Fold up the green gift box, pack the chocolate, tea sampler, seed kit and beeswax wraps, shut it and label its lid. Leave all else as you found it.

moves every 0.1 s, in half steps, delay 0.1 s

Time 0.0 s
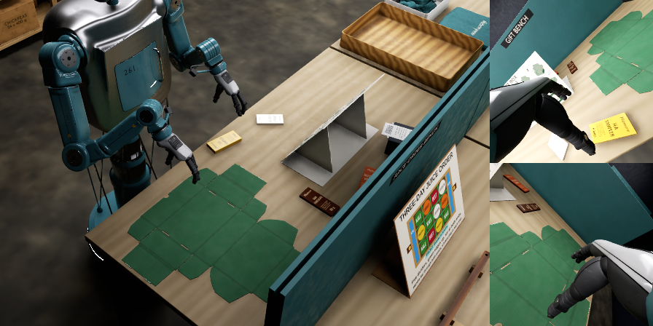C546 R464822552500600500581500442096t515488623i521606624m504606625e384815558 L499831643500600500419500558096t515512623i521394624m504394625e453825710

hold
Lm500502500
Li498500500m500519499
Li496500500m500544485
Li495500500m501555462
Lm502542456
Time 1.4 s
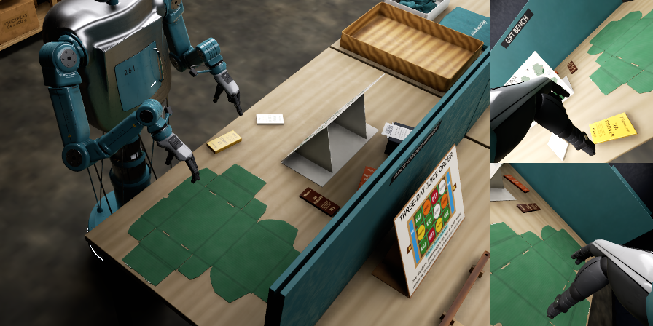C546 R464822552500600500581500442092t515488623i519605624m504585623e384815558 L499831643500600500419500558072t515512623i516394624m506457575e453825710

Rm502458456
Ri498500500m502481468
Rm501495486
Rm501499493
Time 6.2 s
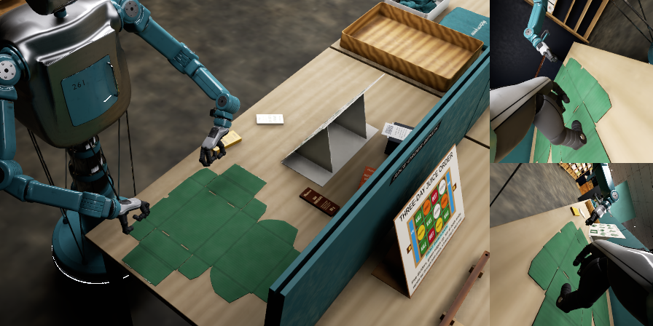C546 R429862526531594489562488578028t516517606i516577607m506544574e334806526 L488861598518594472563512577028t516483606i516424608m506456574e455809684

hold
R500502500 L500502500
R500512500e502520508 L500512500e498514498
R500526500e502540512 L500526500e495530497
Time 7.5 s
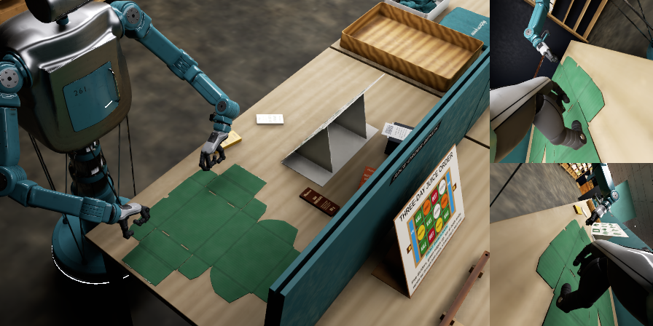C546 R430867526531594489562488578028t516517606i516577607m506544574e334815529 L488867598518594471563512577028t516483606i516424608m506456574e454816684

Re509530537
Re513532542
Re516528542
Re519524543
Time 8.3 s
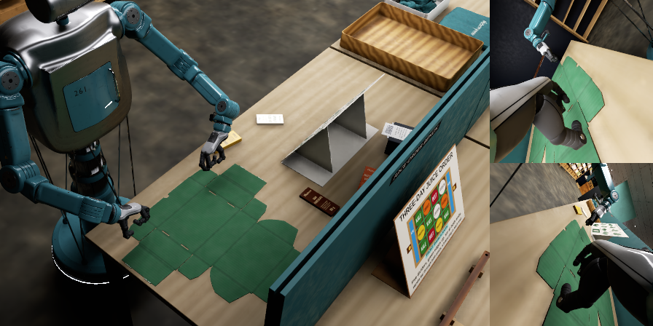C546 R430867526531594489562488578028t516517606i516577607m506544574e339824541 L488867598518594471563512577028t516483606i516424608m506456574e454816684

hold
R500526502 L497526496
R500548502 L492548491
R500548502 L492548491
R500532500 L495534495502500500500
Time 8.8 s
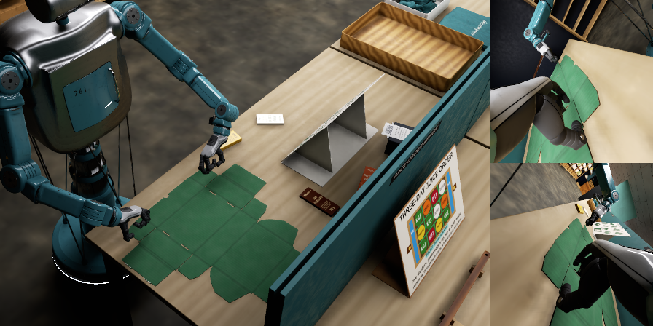C546 R430874526531594489562488577028t516517606i516577607m506544574e340824543 L487874597517594471563512577028t516483606i516424608m506456574e453818681

R500522500 L498524498
R500518500 L500516500
L502508500
hold
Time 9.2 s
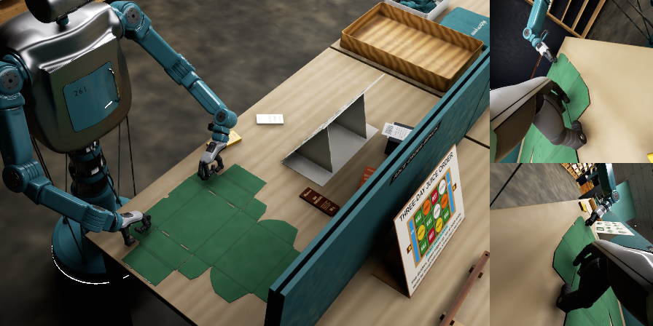C546 R430878526532594489562488577028t516518606i516577607m506544574e341824543 L486878597518594472562511577028t516482606i516424608m506456574e452818679

hold
hold
R500506502t501499500
R505504507 L497504495
R509504513 L492504489
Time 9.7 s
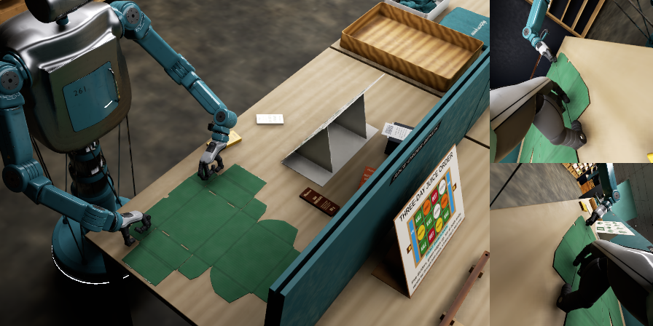C546 R430878526531594488562489577028t516518606i516577607m506544574e341824543 L486878597518594473562511577027t516482606i516424608m506456574e452818679

R511502514 L489502488
R506500511 L490500490
R502496510 L489494494498500502500t501500500
R494492511t501501500 L483490497
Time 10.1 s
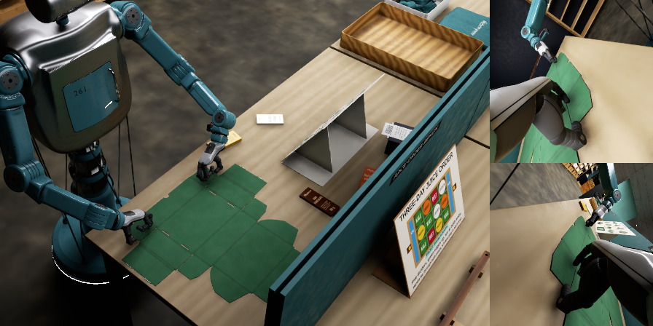C546 R431877528531594488562489577030t516516607i516577607m506544574e341825544 L485878595518594473562510578029t516484607i516424608m506456574e452819679

R483488518 L473488505
R470488524 L460490512t500497499
R453492532t500503498 L445492519
R442494536t500504498 L433494523t499496498
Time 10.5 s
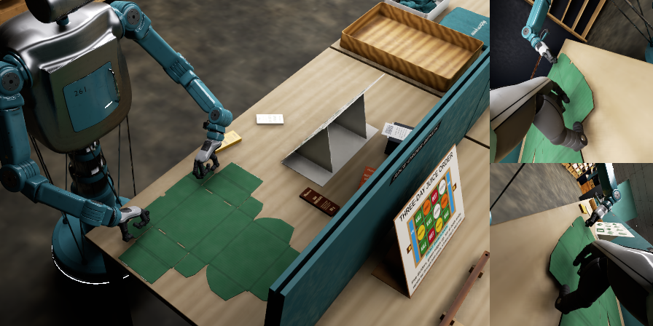C546 R426875531531594488562489577031t517515608i516577607m506544574e333826546 L479876598518594472562511578030t517485608i516424608m506456574e449820686

R436496539 L428494527
R436496539t499504498e432504528 L426496529t499495498
R436496539t499504498e433500530 L424496527t500495498
R439494541t499505497e436496527 L428494527t500495497
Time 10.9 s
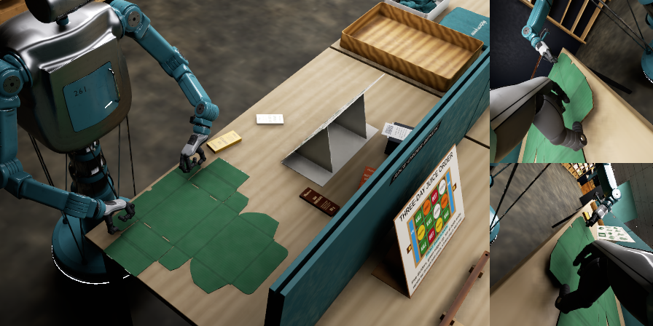C546 R412875538531594488562489577030t517516607i516577607m506544574e318827551 L466875604518594473562511578029t516484607i516424608m506456574e442819698

R452488536 L438488518
R469480531 L451482508498502502500
R494468530t499504497 L462468491t500496497
R513456532 L469456478
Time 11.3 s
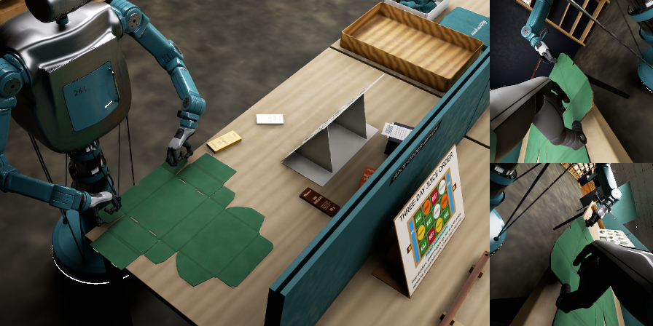C546 R402871543531594488562489577028t516517607i516577607m506544574e309825553 L456871609518594472563511577028t516483607i516424608m506456574e439818704

R522454540509494494500 L467454466491498508500
R527460546516486489500 L462460461486494513500t501496498
R530472549520482488500t502502499 L458470455483492516500
R532482551520482488500 L460482453480492514500t503500499
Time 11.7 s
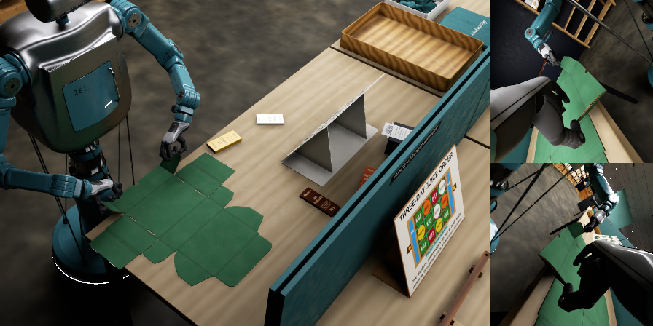C546 R407860550537593496556481580024t513521605i516577607m506544574e312825552 L450860602515593467560518578024t514479605i516424608m506456574e438820702

R532494551518482488500t504498501 L460496455480492514500t503502500
R530506549518482488500t504496501e532514518 L463508456480492512500t503504501e457526480
R525522542520484488500t505495502 L468524463482492512500t503505502
R521534535520484488500t504495501 L478534470482492510500t502505502
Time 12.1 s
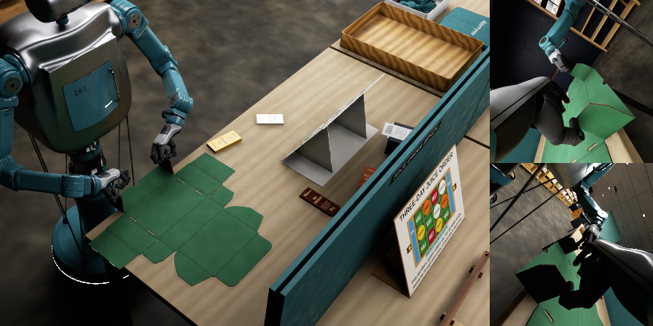C546 R414859561544589513543467584025t516520605i516577607m506544574e319828554 L442860592509589455553534577024t516479605i516424608m506456574e430825698

R515538524515486491500t502497501 L484540481485494507500t501504501
R509544516511490492500t501497500 L487544486489494504500
R509540515t500498500 L487540484t500502500
R514532518502498500500t499498500 L484530481498500500500
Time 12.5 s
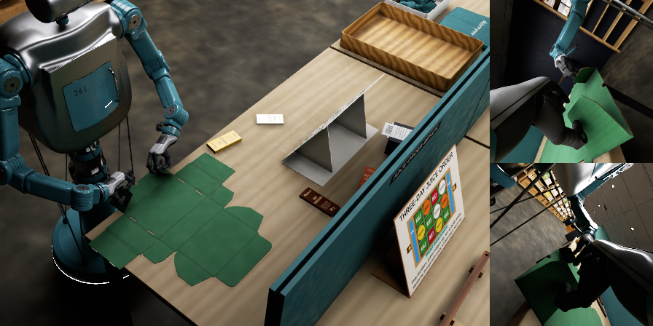C546 R417868566548584526533455583029t519517607i516577607m506544574e324830556 L439868588507584447548544576028t518483607i516424608m506456574e425827696

R516522517 L486518480t499501500
R513512514t498499500 L489508486
R495496493 L505496507
R476482474t498500499 L522482528t499500499
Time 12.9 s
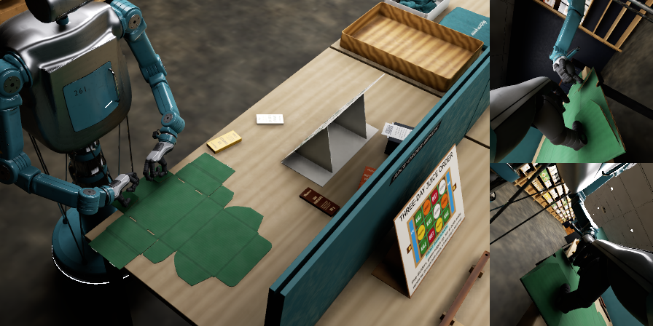C546 R419871569547584526533455583030t517516607i516577607m506544574e326830557 L436871584507584446548544576029t517484607i516424608m506456574e424828694

R470474463t499501499 L530474539
R470472463 L530472537t500499499
R470478461 L532478538
R473486458498502500500 L534486536500502500500
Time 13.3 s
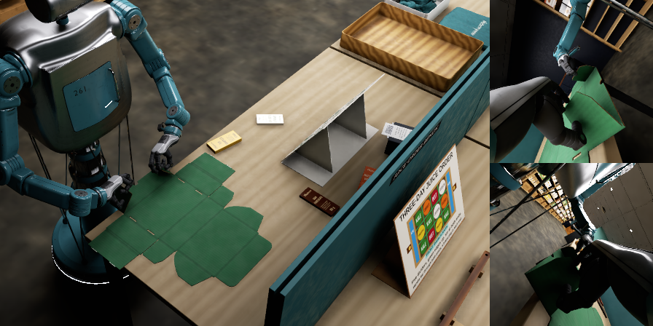C546 R413866561547584526533455583028t516517606i516577607m506544574e320828553 L442866592507584446548544576028t516483606i516424608m506456574e428824701

R500492461493514504500 L535494511505512497500
R531500463487524509500 L539500482515524491500
R550504455486528511500 L551504468518526490500
R554504444484526511500 L567506466518520490500
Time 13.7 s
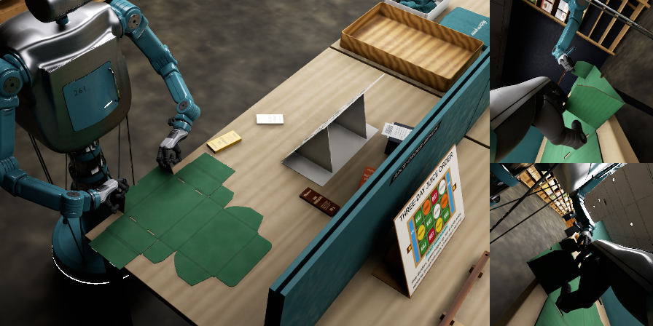C546 R415865552546587515545462581028t516517606i516577607m506544574e321827551 L451865593504587451558537572027t516482606i516424608m506456574e439822695

R549508429484520511500 L582508471516510491500
R546512413486512511500 L593512475515500491500
R546514405488506511500 L597514477512496489500
R546514405490504510500 L599514474512496489500
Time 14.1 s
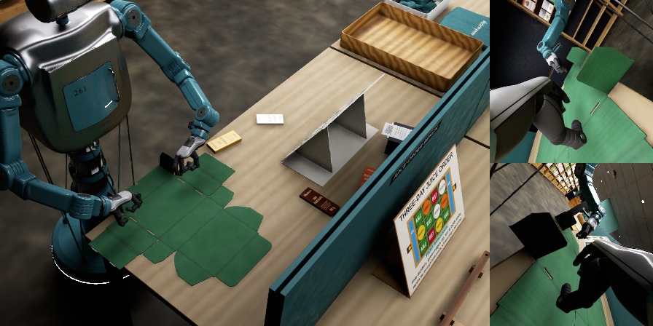C546 R425867535540592500557475578028t516517606i516577607m506544574e334824543 L469868587508592462564525572027t516482606i516424608m506456574e450819681

R545514407488504511500 L599514476513494491500
R543516410487506509500 L595516477513494491500
R542530424489504506500 L579528476509496492500
R538540444493502505500 L560538476505496495500
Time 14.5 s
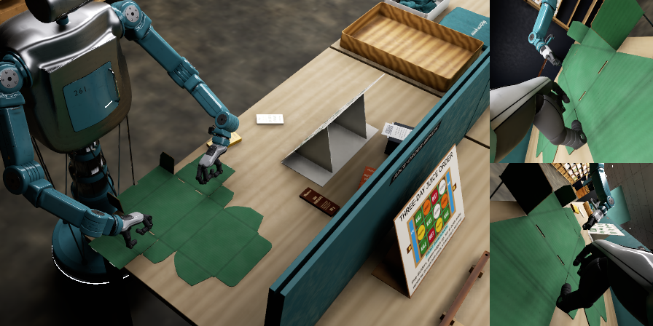C546 R435871515533594491561485578028t516517606i516577607m506544574e351816535 L490871582515594470563514576027t516482606i516424608m506456574e458813665

R523528471 L532528486504498497500
L511510496
hold
hold
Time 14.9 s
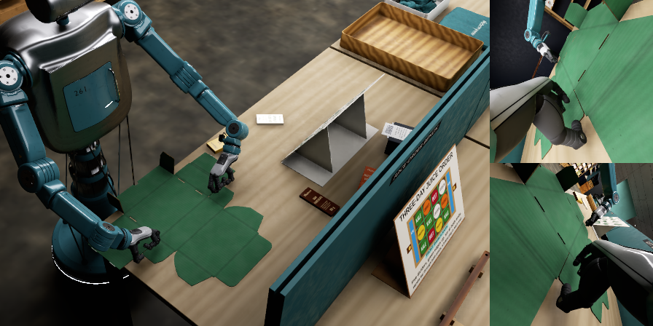C546 R439875509531594489562488578028t516517606i516577607m506544574e357813534 L496876580516594472563512577027t516482606i516424608m506456574e459811658

hold
hold
R502510498 L502510498
R506518499500502500500 L503520493
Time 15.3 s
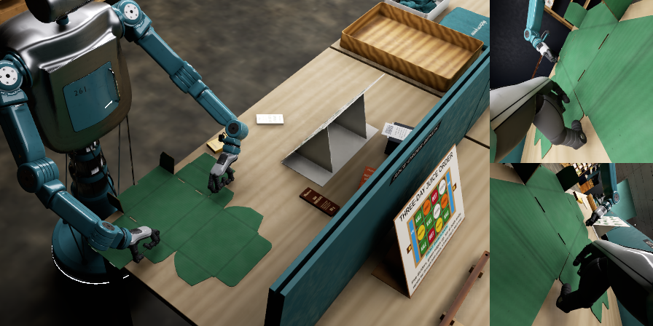C546 R439876509531594489562488578028t516517606i516577607m506544574e358813534 L496876580517594472563512577027t516482606i516424608m506456574e459811657

R509514504 L498514488
R510504510 L491504487t500501500
R509502513t501500500 L490502490
R506500511 L492500491
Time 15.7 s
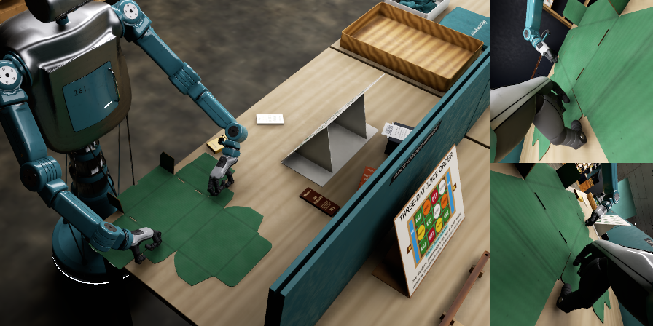C546 R441878510531594489563489577028t515517606i516577607m506544574e359813534 L496878578517594472563512577028t516483606i516424608m506456574e459810655

R504494511 L489494496
R497488515 L484488501t500499500
R477486529 L468486514
R460488543t500503499 L449488531t499497499
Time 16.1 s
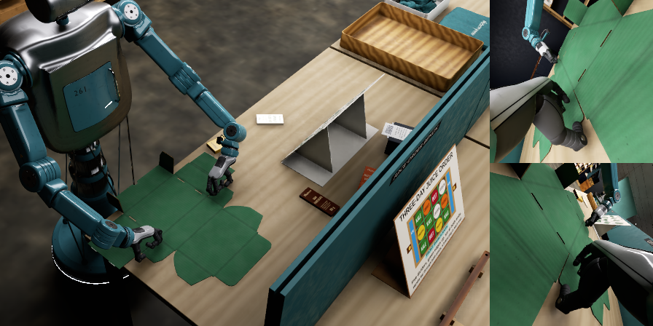C546 R440876512531594488563489577030t517515607i516577607m506544574e354816535 L494876578517595472562511577030t516485608i516424608m506456574e458813660

R449490551 L436488539
R451486553 L436486537t500496498
R470476543t499504498 L451476520
R493464534502498500500 L465464499
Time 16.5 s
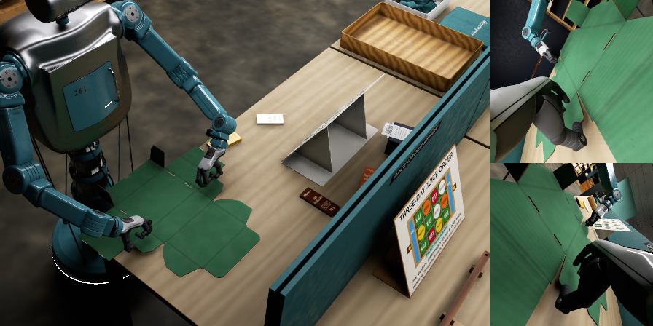C546 R429873521531594488563489577030t517515608i516577607m506544574e339822539 L483873587518594472562511577030t516485608i516424608m506456574e454817675

R513454534505494497500 L469454480495498505500t500496497
R524452540511490494500t501505497e514504507 L467450466491496508500t500495497
R530458549514486489500 L461458457486496511500t501495498
R533470555518482488500 L458470451482494514500t502497498
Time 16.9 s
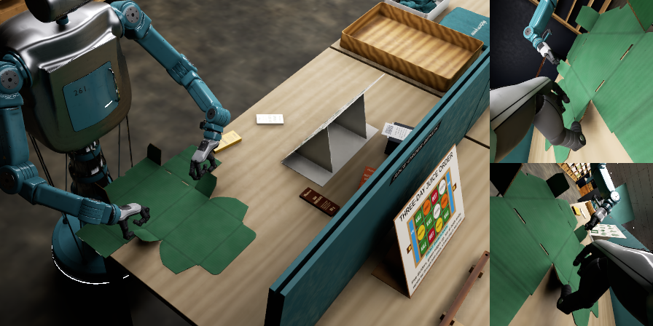C546 R432862527535594493559484579027t514518606i516577607m506544574e341822539 L478862583516594469561516578026t514481606i516424608m506456574e454817676

R534486557520480488500 L455486450480492514500t503499499
R533500553522482487500 L458500451480492514500t503501500
R528516547522482487500t504497501 L463518458480492512500t503503501
R522530540520482488500t505495502 L471534465480492512500t503505502
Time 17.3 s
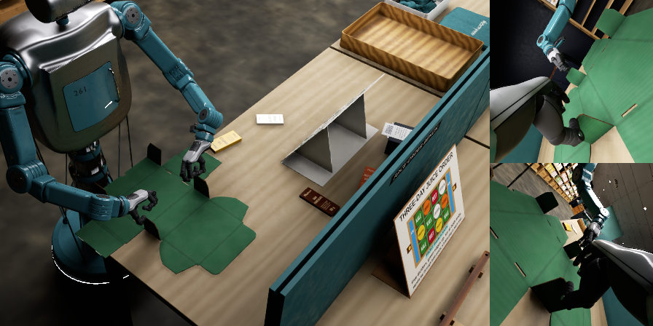C546 R439858538543590511545468583023t515522604i516577607m506544574e348822541 L469858572510590457554532578023t515478604i516424608m506456574e448822673

R520536529516484489500t503496501 L478540474482492510500t502504501
R512546520513488491500t501497501 L484546483485494505500t501503501
R512544518507492495500t500497500 L487542484t501502501
R512536518t499498500 L486534482t500502500
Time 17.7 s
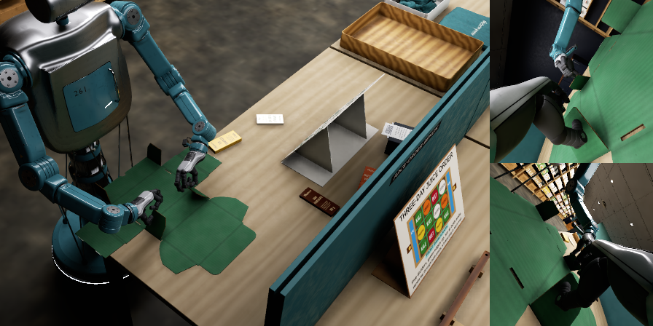C546 R443867544547584526534456583028t518518606i516577607m506544574e357820544 L465868567507584447548544576027t518482606i516424608m506456574e441825669

R514524520 L486522480
R511514514t499499500 L487512484t499501500
R497496495t499499500 L503496505
R480482473t499499500 L522482528t499501500
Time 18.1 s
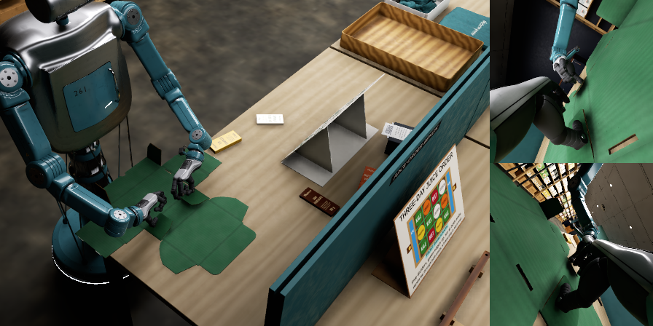C546 R445871548547584526533456583029t517517607i516577607m506544574e359820545 L462871563507584446548544576029t517484607i516424608m506456574e440826667

R470474463t499500500 L530474539t499500500
R470472463t499500500 L530472537498500502500
R470478461502500500500 L532478538
R466486464500502500500t500501500 L529486541502502500500t500499500
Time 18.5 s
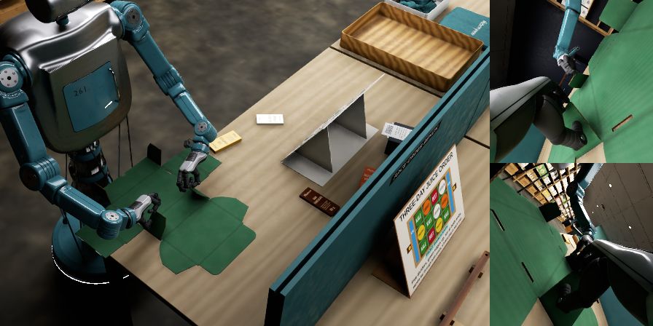C546 R439866540547584526533456583029t516516607i516577607m506544574e353820541 L469866571506584446548545576029t516484607i516424608m506456574e443824674

R463494489495512505500 L498492541507510496500
R461498520487524509500 L467496539511520494500
R460498534485528509500 L449498539515526491500
R464496534487526509500 L452498536515526491500
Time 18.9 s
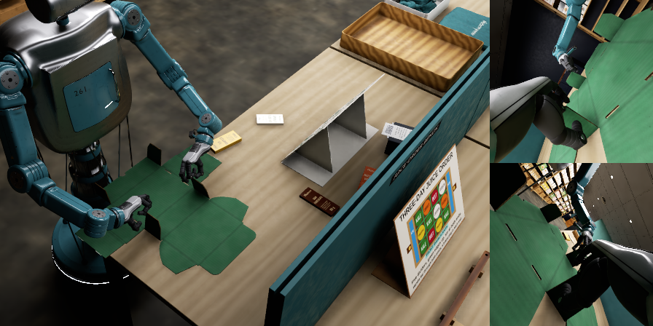C546 R431865539546587515545462581028t516517607i516577607m506544574e337825545 L466864580504587451557538573028t516483607i516424608m506456574e445823681

R480496520493516505500 L472500522509516496500
R493498507 L491500508
L498500500
hold
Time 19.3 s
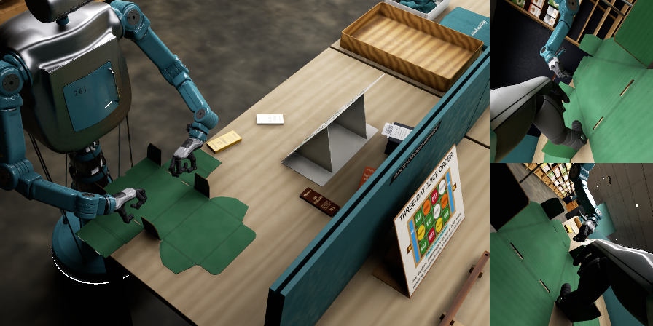C546 R427864543544590507554468578028t516517607i516577607m506544574e331827547 L461864584503589455565533569028t516483607i516424608m506456574e446822683

hold
hold
R502500500
R502500502
hold
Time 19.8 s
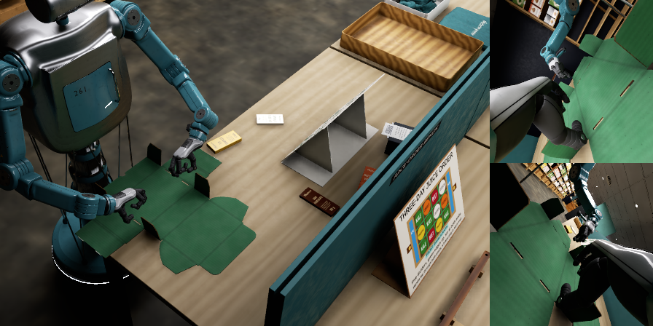C546 R427864542544589507553468578028t516517607i516577607m506544574e332827547 L461864584502589455565533569028t516483607i516424608m506456574e446822683

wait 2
Lt500500501i500499502m500500501
Lt501504508i500493510m500499512
Lt501514515i502482516m499490532
Lt498524515i503478514m498462546
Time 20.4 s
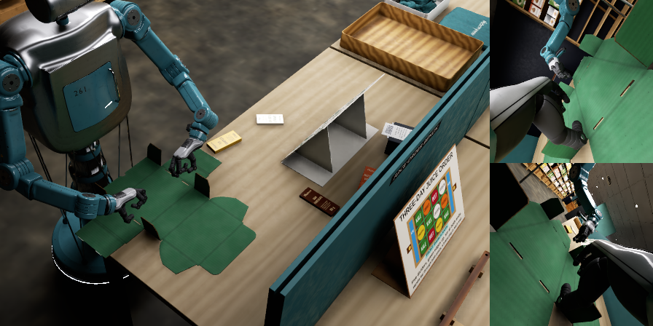C546 R427864543544589507553468578028t516517607i516577607m506544574e332827547 L461864584502589455565533569033t517485612i516419615m506457582e446822683

Lt499524508i504483506m498441537
Lt499515502i504493501m499455519
Li503495499m500474503
Lt499503499m500488499
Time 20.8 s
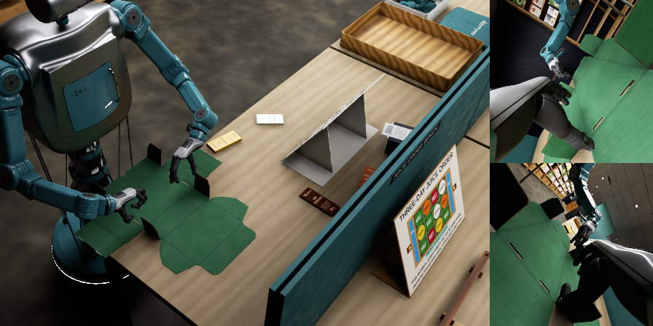C546 R427864543544589507553468578028t516517607i516577607m506544574e332827547 L461864584502589455565533569095t516511623i520398625m504403626e446822683

hold
Ri500500501
Rt501497505i499504507m500500506
Rt502489514i500514516m499506526
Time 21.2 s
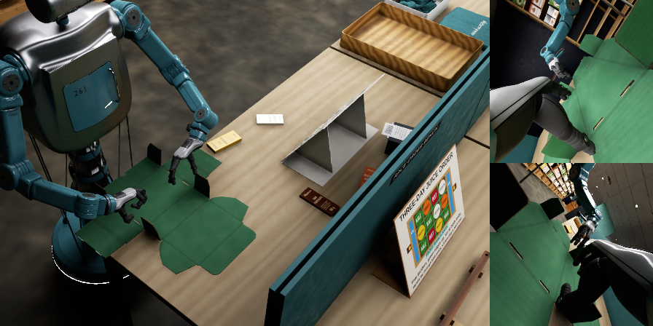C546 R427864543544589507553468578028t516517607i516577608m506544574e332827547 L461864584502589455565533569096t515512623i521394624m504394625e446822683

Rt502479516i502524515m498531545
Rt497475511i504523508m499556543
Rt499481503i502509502m502551526
Rt498491499i502503500m499530506
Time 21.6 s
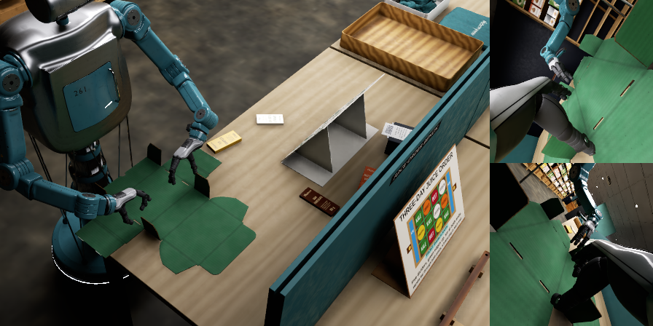C546 R427864543544589507553468578085t516493624i519604624m505582624e332827547 L461864584502589455565533569096t515512623i521394624m504394625e446822683

Rt499497499i502501500m499516499
hold
hold
hold
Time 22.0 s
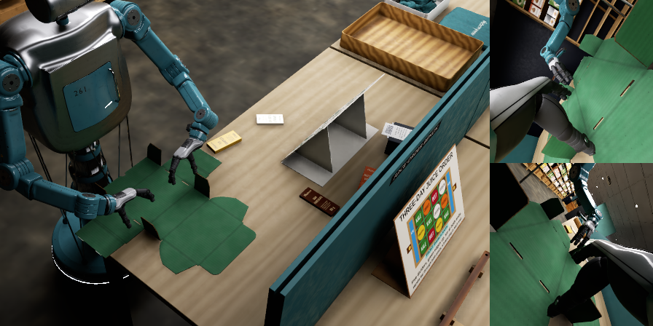C546 R427864543544589507553468578096t515488623i521606624m504605625e332827547 L461864584502589455565533569096t515512623i521394624m504394625e446822683

hold
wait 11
R503496514493502507500t500509501i500497501m500496500 L503488536493490507500t500490502i500503501m500505500
R506494529487504515500t500515501i500491501m500490500 L506476572484478513500t500485502i500509501m500510500
R505492538485506517500t500516501i500489501m500488500 L507472588481474516500t500483501i500511501m500513500
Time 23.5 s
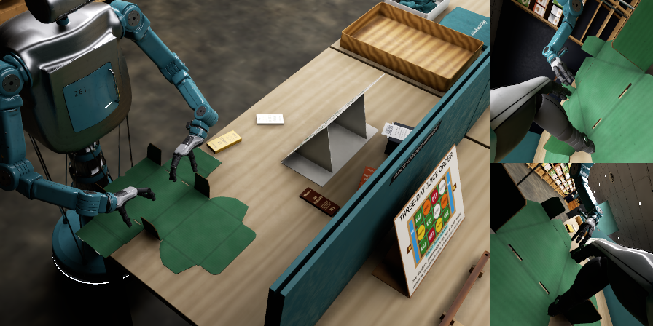C546 R428864545539592502556474579091t515496624i521602625m504602625e332827548 L462862591502587451557540572091t515505624i521398625m504399625e443821692

R505492538485506515500t500513500i500488500m500488500 L507474584479472518500t500488500i500512500m500513500
R507492533485504515500t500514500i500489500m500488500 L503484577479472516500t500489500i500511500m500513501
R507494535487504517500t500514500i500489500m500488500 L496494574480472512500t500487500i500511500m500512500
R510502541487504517500t500515500i500489500m500488500 L487506568479470508500t500484500i500512500m500512500
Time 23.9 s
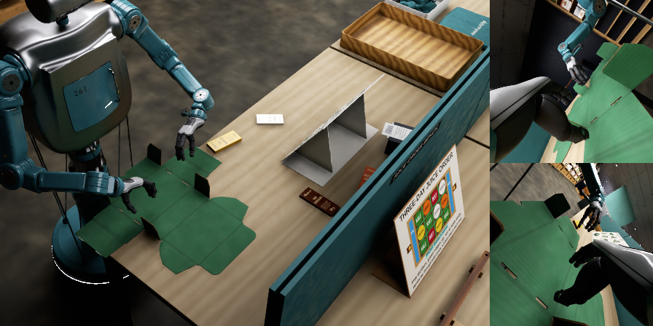C546 R429862553528596490561490578059t515513624i521587626m504586625e334828550 L462858608503579439537556574060t515489624i521413626m504415625e429820709

R511512547487504515500t500511500i500489500m500488500 L480516561479470506500i500511500m500512500
R513528544492502510500t500503500i500488500m500488500 L477524558479470506500t500492500i500512500m500512500
R514540540t500501500i500490500m500493500 L476526556478470504500t500498500i500507500m500505500
R510538529t500501500i500494500m500495500 L474528554478470504500t500498500i500506500m500505500
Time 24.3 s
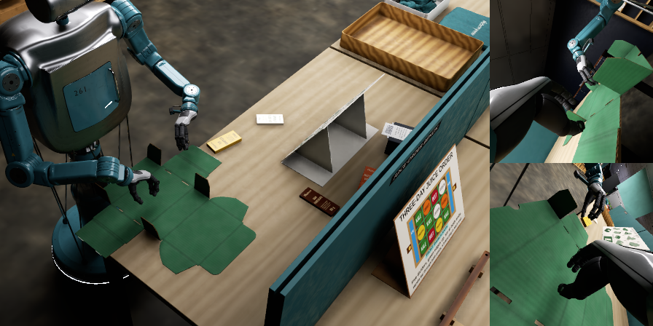C546 R431868562520597484563500578036t515522624i521572626m504572625e339829555 L458861621515568429517569570034t515477625i521427626m504428625e406821713

R505530517t500502500i500497500m500497500 L474526554480470504500t501497499i500503499m500502499
R502524508t500503499i500497499 L474528554480470504500t501486497i500510498m500506499
R500518502t501513497i500490497m500495498 L475526550480472504500t500497500i500503500m500501500
Rt500501500i500498500m500499500 L483516530488482502500t501491498i500507499m500503499
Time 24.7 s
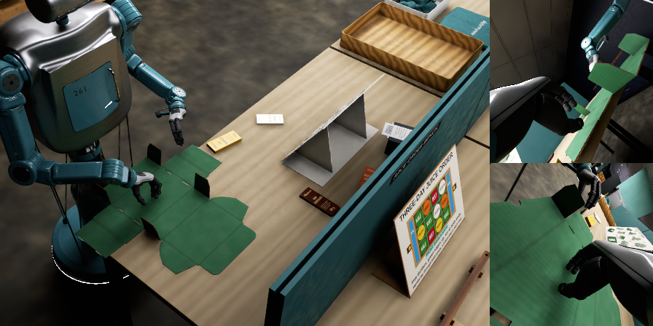C546 R432873564520597484563499578027t515526623i521567625m504569625e339830557 L453866632530558424500580560020t516469623i521435624m504433625e387821707

R500506498498500500500t501508499i500494499m500497499 Lt499507502i500496501m500498501
Rt500494502i501505502m500502501
Ri501506502 Lt499508501m500498501
Ri501508502
